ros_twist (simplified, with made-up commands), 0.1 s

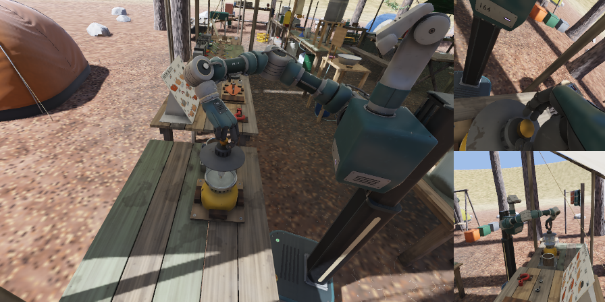R 469 103 1056, -1 -4 -100, -90 44 -1, 35, tips 15 21 124, 24 71 125, 6 72 125, -10 40 60, -22 41 54. Camera 329 628 1441, 19 -76 -62, -95 -30 8

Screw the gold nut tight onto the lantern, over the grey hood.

twist: {linear: {x: -0.003, y: 0.001, z: 0.003}, angular: {x: 0.00, y: 0.02, z: 2.03}}
gripper: {position: 0.037}
thumb: {thumb_x: 0.000, thumb_y: 0.000, thumb_z: 0.000}
index: {index_x: 0.000, index_y: 0.000, index_z: 0.000}
middle: {middle_x: 0.000, middle_y: 0.000, middle_z: 0.000}
ring: {ring_x: 0.000, ring_y: -0.003, ring_z: 0.020}
little: {little_x: 0.000, little_y: 0.000, little_z: 0.000}
